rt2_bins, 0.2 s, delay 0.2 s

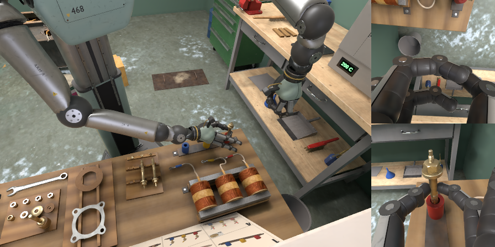R 536 257 83, 44 87 -23, 90 -44 2, 5, tips 0 -11 144, 23 88 141, 0 11 146, -23 88 141. L 655 322 255, 0 0 -100, -89 45 0, 18, tips 0 19 129, 23 22 97, 0 -17 131, -23 22 98. Base. Camera 778 -255 762, -45 46 -77, 69 72 3

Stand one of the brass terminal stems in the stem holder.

0 128 128 128 128 128 128 255 128 128 128 128 128 128 128 128 128 128 128 128 128 128 128 128 128 128 220 128 128 128 128 128 128 128 128 128 128 128 128 128 128 128
